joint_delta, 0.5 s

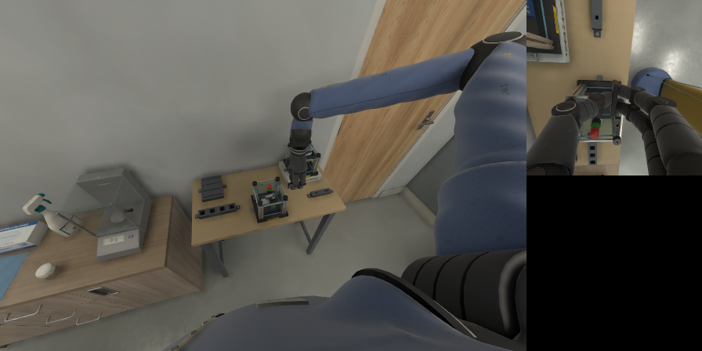R joints 104 50 -119 122 -72 2 -21, 604 -294 222, -8 -1 -100, -100 1 8, 2, tips 0 -13 176, 15 13 177, -15 11 178. Torso joints 897. Base. Head -14 48. Camera 133 -27 861, 65 -16 -75, -25 -97 0

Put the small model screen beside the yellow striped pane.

R471407533524510494619498t500519491i500487494m500485493 B500500500 E500500
